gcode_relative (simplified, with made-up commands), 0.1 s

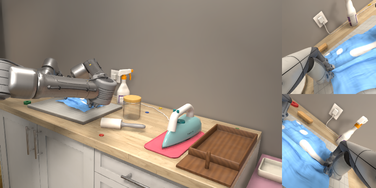R 716 15 36, 1 0 -100, 100 3 1, 0, tips 16 32 133, 24 47 133, 6 49 134, -11 51 132. L 722 242 36, 1 0 -100, -100 -3 -1, 0, tips 16 -36 133, 25 -48 134, 8 -51 134, -11 -51 131. Base. Camera -235 -995 471, 79 56 -25, 59 -81 5

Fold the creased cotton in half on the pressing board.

T1 G91 G1 X-1.0 Y0.1 Z2.8
T2 G91 G1 X-1.0 Y-0.1 Z2.9
